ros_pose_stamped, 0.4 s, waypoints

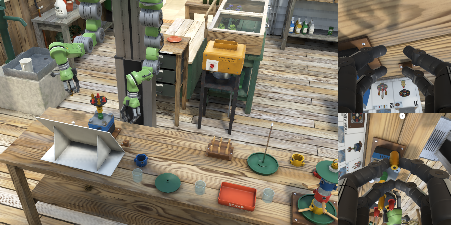R 515 -119 281, -6 19 -98, -95 -31 0, 10, tips 18 -13 146, 18 13 147, -18 6 144, -18 -6 144. L 453 182 101, 22 -6 -97, 26 97 0, 24, tips 18 20 147, 18 -20 146, -18 -20 146, -18 20 147. Base. Camera 1894 823 1270, -78 -22 -58, -28 96 1
right_pose: {position: {x: 0.5155, y: -0.1193, z: 0.2806}, orientation: {x: -0.807, y: 0.583, z: 0.079, w: 0.060}}
right_gripper: {position: 0.0098}
right_thumb: {thumb_x: 0.0184, thumb_y: -0.0128, thumb_z: 0.1462}
right_index: {index_x: 0.0184, index_y: 0.0131, index_z: 0.1465}
right_middle: {middle_x: -0.0184, middle_y: 0.0059, middle_z: 0.1435}
right_ring: {ring_x: -0.0184, ring_y: -0.0065, ring_z: 0.1436}
left_pose: {position: {x: 0.4534, y: 0.1820, z: 0.1014}, orientation: {x: 0.131, y: 0.985, z: -0.016, w: 0.111}}
left_gripper: {position: 0.0240}
left_thumb: {thumb_x: 0.0184, thumb_y: 0.0199, thumb_z: 0.1465}
left_index: {index_x: 0.0184, index_y: -0.0200, index_z: 0.1463}
left_middle: {middle_x: -0.0184, middle_y: -0.0197, middle_z: 0.1464}
left_ring: {ring_x: -0.0184, ring_y: 0.0198, ring_z: 0.1466}
base: {forward: 0.0000, left: 0.0000, turn_left: 0.000}

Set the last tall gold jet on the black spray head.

right_pose: {position: {x: 0.6061, y: -0.0804, z: 0.3263}, orientation: {x: -0.785, y: 0.612, z: 0.075, w: 0.062}}
right_gripper: {position: 0.0000}
right_thumb: {thumb_x: 0.0184, thumb_y: -0.0040, thumb_z: 0.1431}
right_index: {index_x: 0.0184, index_y: -0.0003, index_z: 0.1413}
right_middle: {middle_x: -0.0184, middle_y: 0.0001, middle_z: 0.1415}
right_ring: {ring_x: -0.0184, ring_y: -0.0019, ring_z: 0.1413}
left_pose: {position: {x: 0.4543, y: 0.1822, z: 0.1009}, orientation: {x: 0.131, y: 0.985, z: -0.016, w: 0.111}}
left_gripper: {position: 0.0238}
left_thumb: {thumb_x: 0.0184, thumb_y: 0.0200, thumb_z: 0.1465}
left_index: {index_x: 0.0184, index_y: -0.0201, index_z: 0.1462}
left_middle: {middle_x: -0.0184, middle_y: -0.0195, middle_z: 0.1467}
left_ring: {ring_x: -0.0184, ring_y: 0.0194, ring_z: 0.1467}
base: {forward: 0.0001, left: 0.0001, turn_left: 0.000}
